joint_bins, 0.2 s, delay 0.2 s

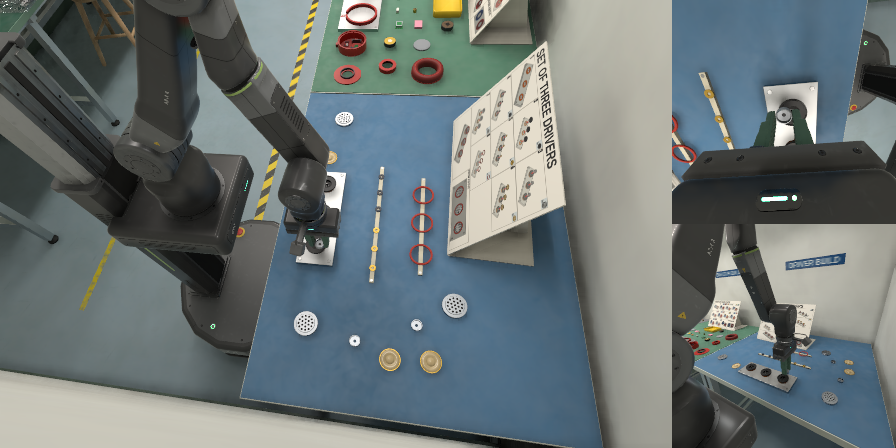R joints 4 40 117 -1 23 86, 391 -91 62, 0 0 -100, -100 0 0, 23. Torso joints 493. Base. Camera 551 -449 840, -14 46 -88, 99 13 -9

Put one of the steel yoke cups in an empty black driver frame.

128 131 129 128 125 128 40 128 128 128 128
